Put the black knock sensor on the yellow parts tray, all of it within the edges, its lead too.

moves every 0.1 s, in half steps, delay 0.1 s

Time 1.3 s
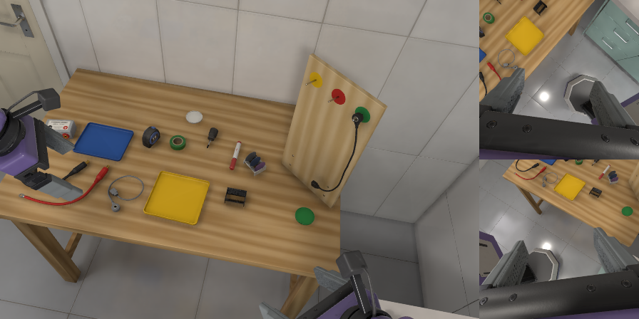C554 R528643293461573556584504554094e552666207 L433644345540590518536503407094e355656322

hold
B503500499
B512500498
B524500496
B536500494
B546500492
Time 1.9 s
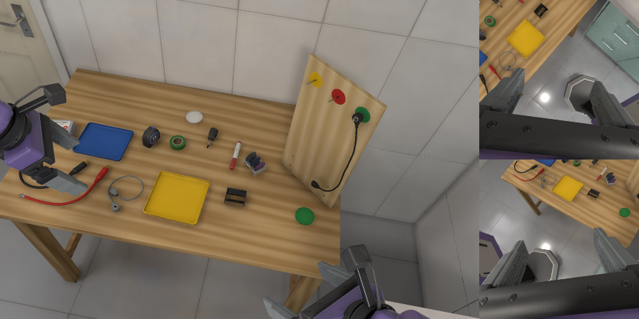C554 R532642298461573556585504553094e556666213 L437643351540590518536503407094e360656330

B555500490
B562499489
B567499488
B570499489
B570499489
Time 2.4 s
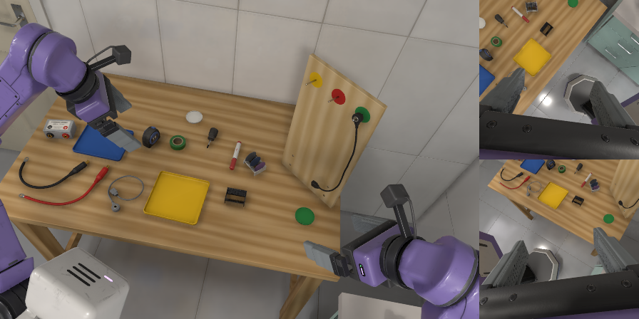C554 R551643322463573558586504550094e571666236 L459644379540590516532503405094e380656360

B568499489
B563499490
B556500491
B548500492
B538500494
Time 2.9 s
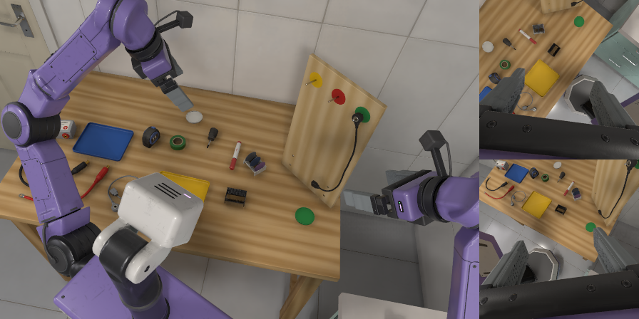C554 R571643345465573558588504547094e587666257 L480644405541590515529503404094e401656388

B526500494
B514500497
hold
hold
hold
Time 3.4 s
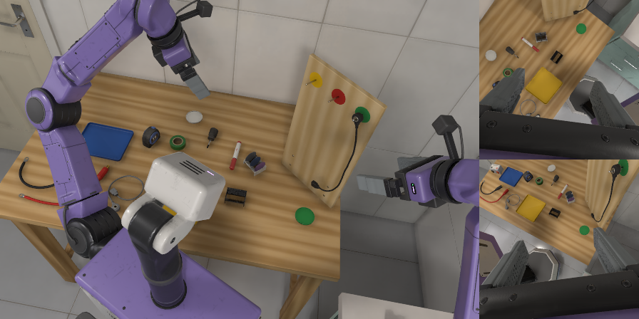C554 R575643349466573559589504546094e591666262 L485644410541590514528503404094e406656395

hold
hold
hold
hold
hold
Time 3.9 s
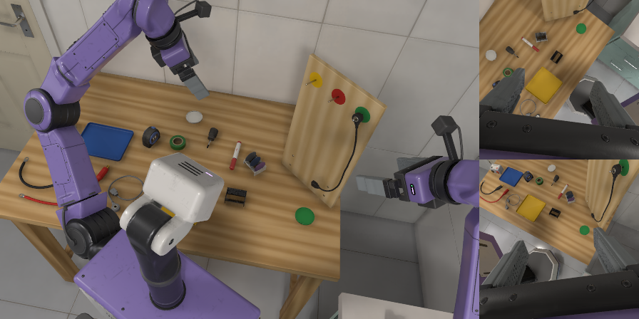C554 R575643350466573559589504546094e591666262 L485644411541590514528503404094e406656394

L507502498503506500500
L520504501506514500496
L541510503514528499500
L561514505521540500495
L581520506530556499500
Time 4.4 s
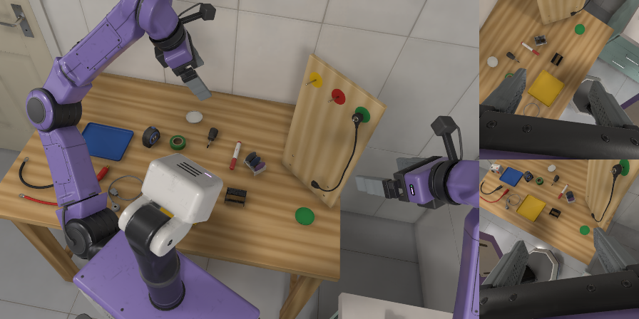C554 R575643350466573559589504546094e591666262 L490645411543589515516508402087e408656396

L597524506537566497496
L607526506541574498500
L614528507545574496496
L616526508547574497500
L617526507549574497496
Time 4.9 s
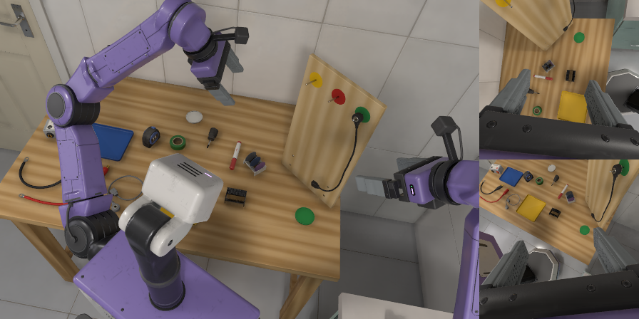C554 R575643349466573559589504546094e591666262 L510650412551584516471535411079e418658400

L615526506552574497500
L614526507555572497496
L614526507555572497500
L614526507555570497496
L614526507555570497500
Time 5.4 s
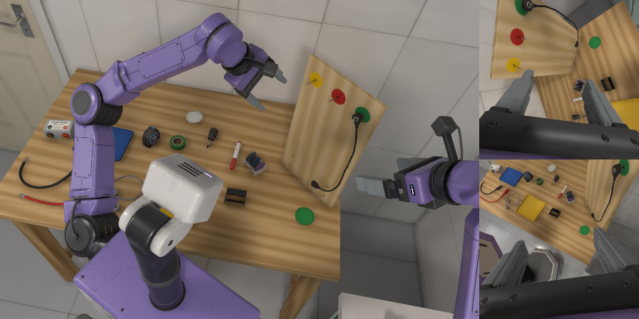C554 R575643349466573559589504546094e591666262 L533655413561578517436560452067e430660402

L614526507557570498497
L614526507558570496500
L615526506558568496496
L615528506558568496500
L614526504558566496497
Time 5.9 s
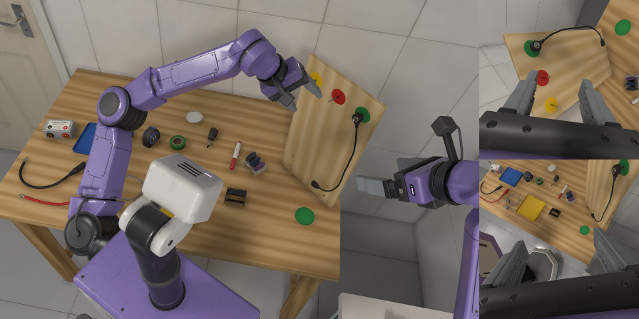C554 R575643349466573559589504546094e591666262 L555660414569570515428569511060e444663403

L605526505555560497500
L593522505551552496500
L570516504539538497500
L547510503527526496500
L524504502515514497500
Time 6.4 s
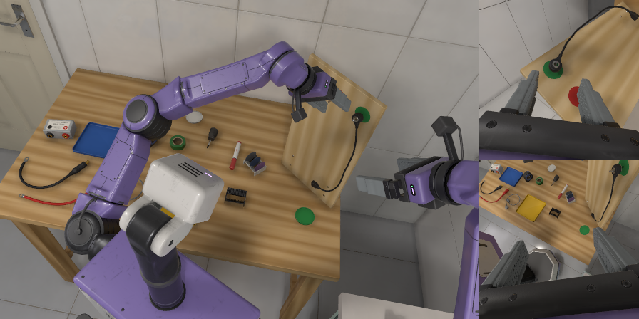C554 R575643349466573559589504546094e591666262 L573665415575565511440559554057e457667400

hold
hold
hold
hold
L507504501500500500497
L514510502500500500494
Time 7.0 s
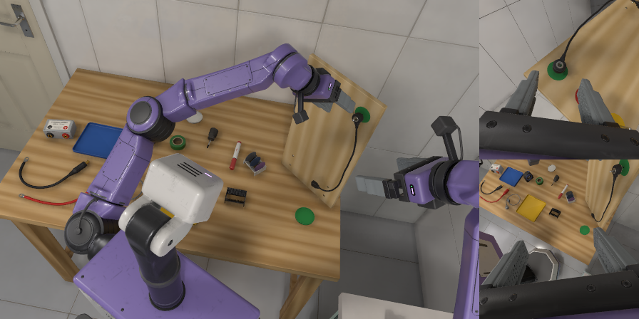C554 R575643349466573559589504546094e591666262 L574665415576564511442558557057e458668400

L526524503
L539534507503500500495
L550546508
L557550506503500500496
L556550508
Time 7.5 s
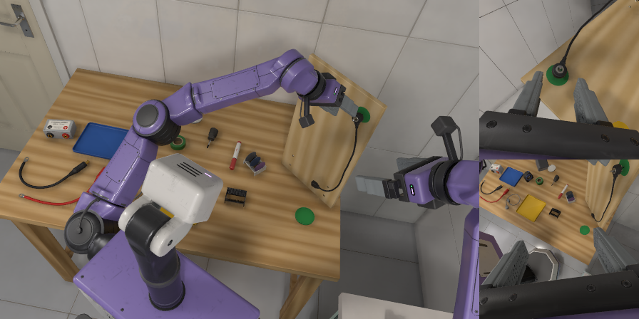C554 R575643349466573559589504546094e591666262 L580670416576564512442558558042e464671398

L550544508
L539534507
L527524505
L516514503
L507506501500500500497
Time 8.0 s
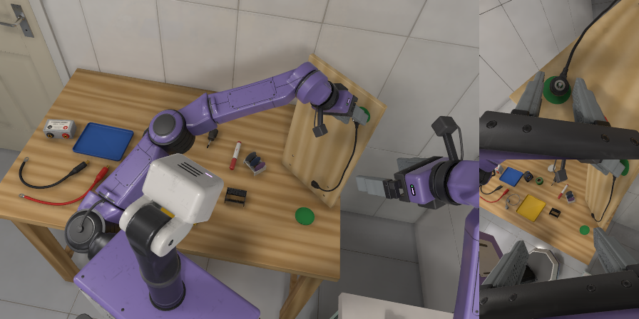C554 R575643349466573559589504546094e591666262 L589678417576564512442557558042e471674395

L503502500500500500497
L500500500500500500461
hold
hold
hold
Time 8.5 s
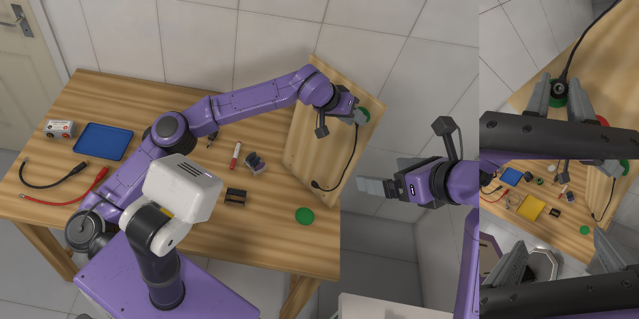C554 R575643349466573559589504546094e591666262 L590679417576564512442557558027e471674395

L498498499
L494498495
L485496487
L471492476
L457490464
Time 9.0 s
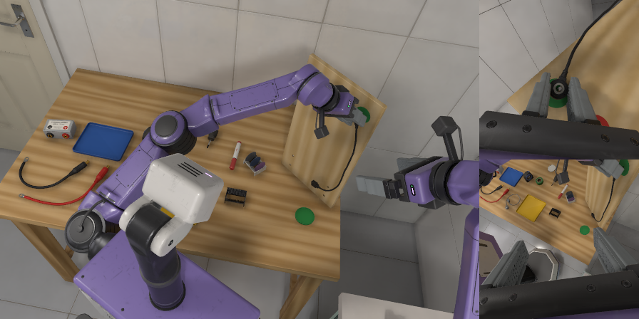C554 R575643349466573559589504546094e591666262 L589678416576564512442557558027e469674397

L445488457
L442490454
L451492462
L465494470
L480498483
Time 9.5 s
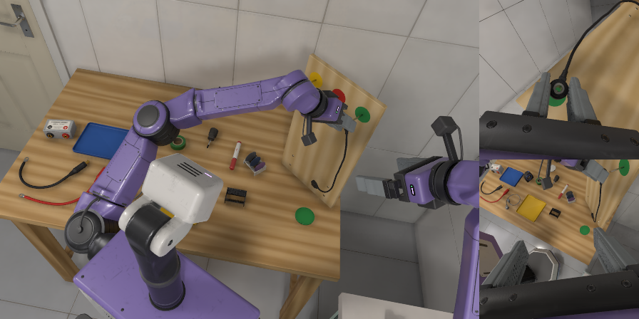C554 R575643349466573559589504546094e591666262 L579676408576564512442557558027e458671402

hold
L497500497
hold
L498498499
hold
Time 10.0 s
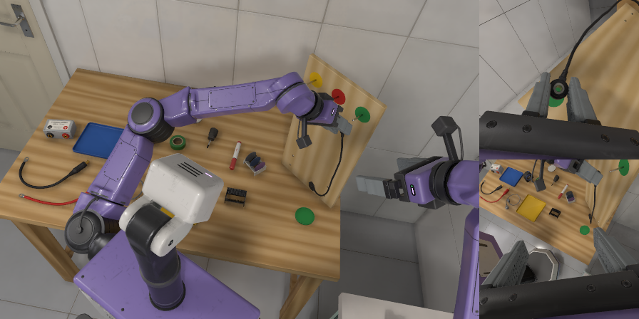C554 R575643349466573559589504546094e591666262 L577676407576564512442557558027e457671403

hold
hold
hold
hold
hold
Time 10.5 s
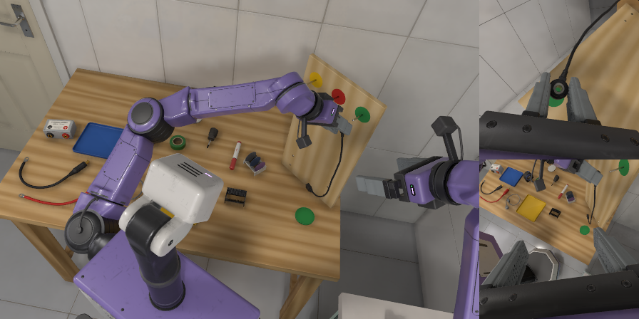C554 R575643349466573559589504546094e591666262 L577676407576564512442557558027e457671403

hold
L487500503497496500500
L475500505491492498500
L456500512484486497500e461510522
L438500518477482496500e446514527
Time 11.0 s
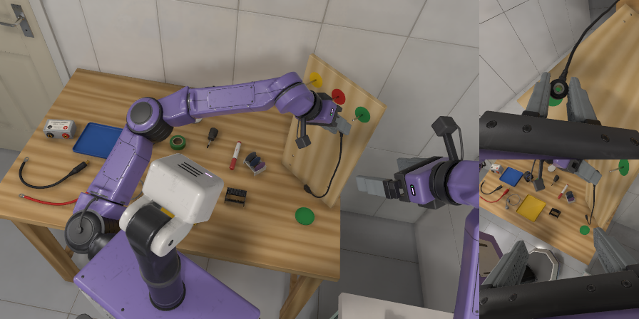C554 R575643349466573559589504546094e591666262 L575676407576564512441559555027e454671404

L416500526469474497500e428518533
L398502532460470495500e411520535
L377502538453462494500
L360504542445458493500
L348504547440454494500
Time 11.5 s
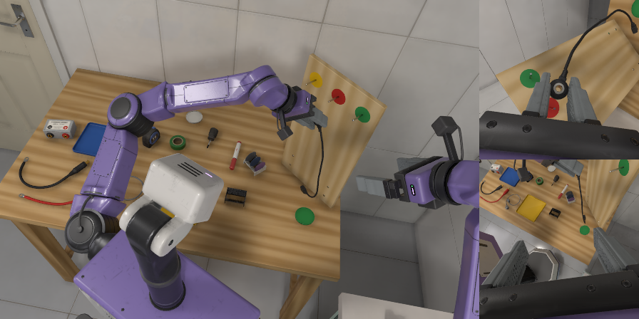C554 R575643349466573559589504546094e591666262 L557677413576564512435571528027e436675411

L342504548437452494500
L340506548434450494500
L340506548434450494500
L340506548434450494500
L340508548436450496500
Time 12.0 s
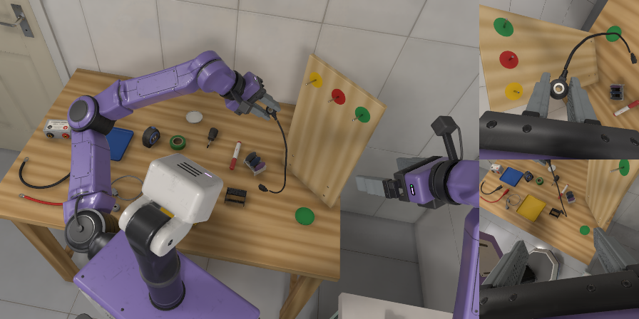C554 R575643349466573559589504546094e591666262 L527678423576565509439575475027e409683411

L340508548436450496500
L340508548436450496500
L338508550436450496500
L340510548436450496500
L340514548436450496500
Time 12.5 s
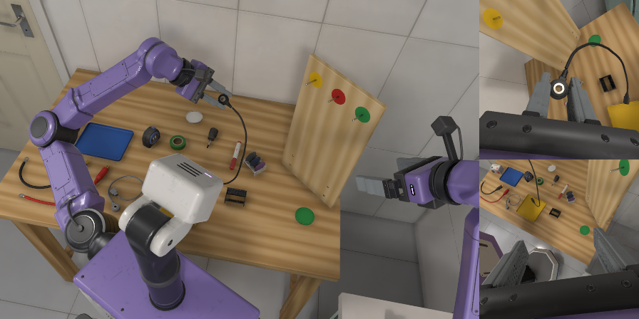C554 R575643349466573559589504546094e591666262 L496679432575565507458555428027e387691403

L342520548439452495500
L351530544441454495500
L363540542446458496500
L381554536452462499500
L398566532459468499500
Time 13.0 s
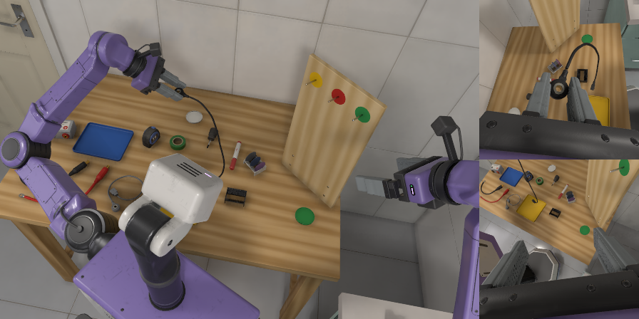C554 R575643349466573559589504546094e591666262 L466684441576565504487522403027e374698392

L417580524466474500500
L436590520474480499500
L456602512482486500500e466520453
L472608508e469516456
L485612503494496500500e474510460
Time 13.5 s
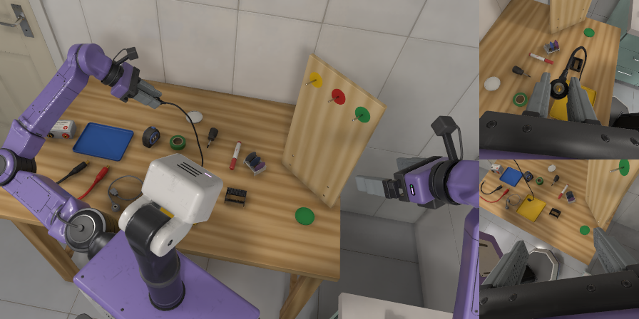C554 R575643349466573559589504546094e591666262 L452701446575566503503502400027e367703382

L494614500
L498614499
L500614497500498500500
L500616494500496500500
L499618492
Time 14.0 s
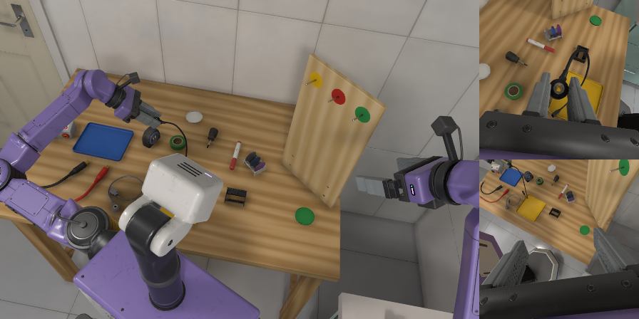C554 R575643349466573559589504546094e591666262 L451724446575566503504500400027e363705376

L500620487499494502500
L501622483500490503500
L502624478500488503500
L503624474500486503500e489500475
L502616473500484503500
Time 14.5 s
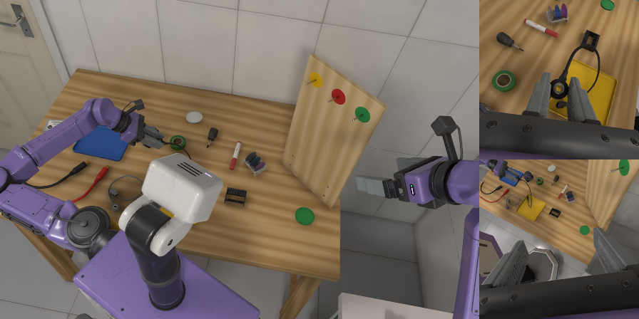C554 R575643350466573559589504546094e591666262 L451748444574567507510500400027e361707371

L502606473500484503500
L501590474500486503500
L502574478500488503500
L501556483
L502542486499494502500
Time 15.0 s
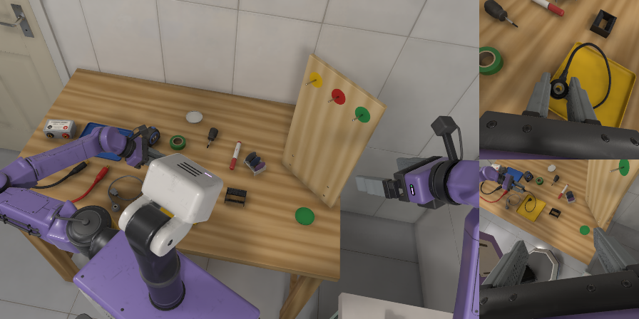C554 R575643349466573559589504546094e591666262 L452767439572568514519500402027e360707369

L501526490
hold
hold
hold
hold
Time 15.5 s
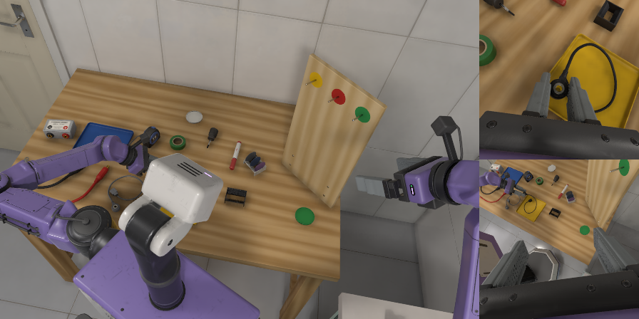C554 R575643349466573559589504546094e591666262 L452771437571568515521500402027e360707369

hold
L502504501
L500512503
L500526503
L502540504
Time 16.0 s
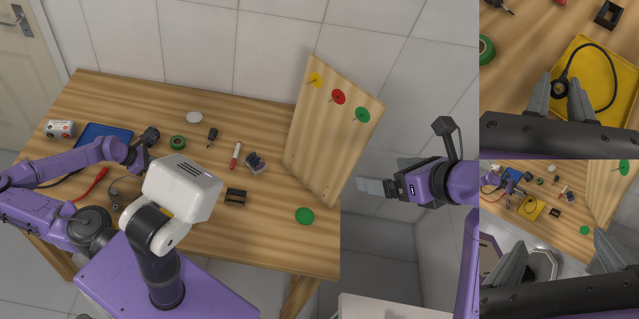C554 R575643349466573559589504546094e591666262 L452772437571568515521500402027e361707370

L502548504
L500550503
L500544503
L499538502
L500530500
